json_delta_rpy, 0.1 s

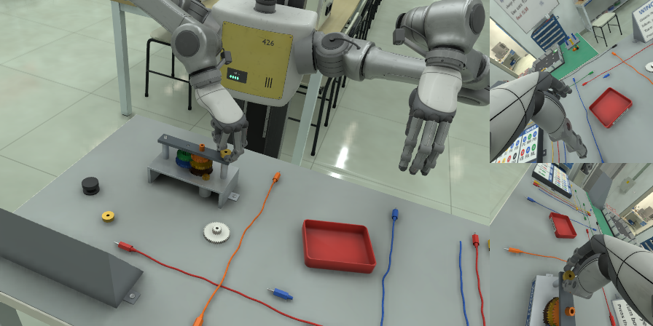R 594 65 125, 0 -1 -100, 53 85 -1, 16, tips 16 34 134, 26 65 135, 6 67 135, -11 47 60. L 601 413 245, 0 0 -100, -100 0 0, 104, tips 9 10 133, 25 -112 135, 6 -113 135, -11 -113 131. Camera 1286 244 648, -78 -15 -61, -27 96 11

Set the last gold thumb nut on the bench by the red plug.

{"right": {"rotation": {"roll": 0.2, "pitch": 0.1, "yaw": 9.8}, "grip": 0.01}}
